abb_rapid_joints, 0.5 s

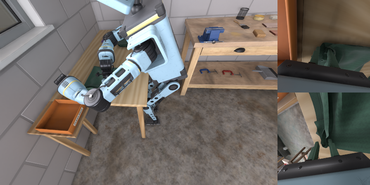R joints 96 -16 -95 84 -115 66 106, 332 257 835, 3 40 -91, -6 -91 -41, 30. L joints 89 47 -70 85 -92 78 30, 550 255 830, -1 -32 -95, -6 -95 32, 26. Torso joints 416. Base. Camera 42 783 1481, 9 -63 -77, -100 -5 -8
T_ROB_R: MoveAbsJ [96.2,-15.6,-94.8,84.0,-115.2,65.7,105.8], vmax, fine, tool0;
T_ROB_R: g_MoveTo 30.4;
T_ROB_L: MoveAbsJ [89.0,47.0,-70.3,85.3,-91.9,78.2,30.0], vmax, fine, tool0;
T_ROB_L: g_MoveTo 26.0;
Set_torso [416.1];
Set_base [0.0,0.0,0.0];

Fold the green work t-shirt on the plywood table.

T_ROB_R: MoveAbsJ [91.6,-11.7,-92.9,88.2,-124.5,53.2,107.5], vmax, fine, tool0;
T_ROB_L: MoveAbsJ [94.7,46.7,-74.2,87.7,-99.9,86.7,35.3], vmax, fine, tool0;
T_ROB_L: g_MoveTo 29.0;
Set_base [0.0,0.1,0.0];
